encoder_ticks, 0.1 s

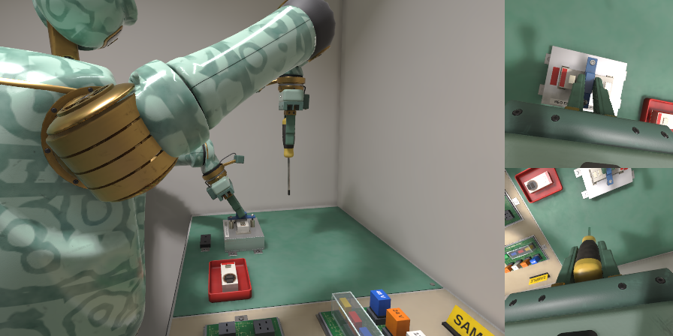R joints 130 9 -111 65 -89 109 -125, 555 -57 309, -4 3 -100, 65 76 -1, 29. L joints 71 39 -73 118 76 -89 -113, 505 92 90, 42 -28 -87, -56 -83 0, 14. Torso joints 281. Base. Camera -21 -577 388, 64 74 -19, 75 -66 -3
3524,2155,779,2786,1034,3289,626,29,2855,2496,1216,3391,2916,1032,767,14,281,0,0,2048

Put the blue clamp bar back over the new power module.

3525,2155,780,2787,1034,3289,626,0,2855,2497,1217,3391,2918,1032,765,12,281,0,0,2048
